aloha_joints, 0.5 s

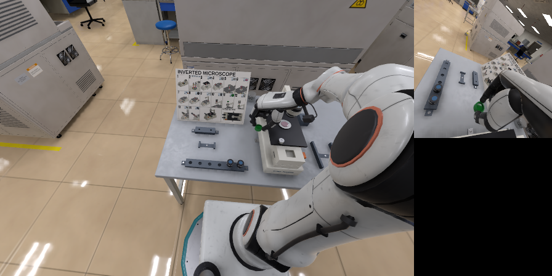R joints 25 0 118 21 80 -129, 491 -38 915, 3 4 -100, 46 89 5, 13, tips 22 43 176, 22 91 178, 10 64 89, -14 61 79, -31 60 72. Torso joints 377. Base. Camera 14 162 1435, 59 5 -80, 9 -100 0
[0.434, -0.009, 2.052, 0.366, 1.395, -2.258, 0.10, 0.022, 0.043, 0.176, 0.022, 0.091, 0.178, 0.010, 0.064, 0.089, -0.014, 0.061, 0.079, -0.031, 0.060, 0.072, 0.377, 0.000, 0.000, 0.000]

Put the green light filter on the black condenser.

[0.576, 0.017, 1.731, 0.236, 1.590, -2.043, 0.00, 0.022, 0.050, 0.174, 0.022, 0.084, 0.176, 0.010, 0.064, 0.089, -0.015, 0.061, 0.080, -0.030, 0.059, 0.073, 0.377, 0.000, 0.000, 0.000]
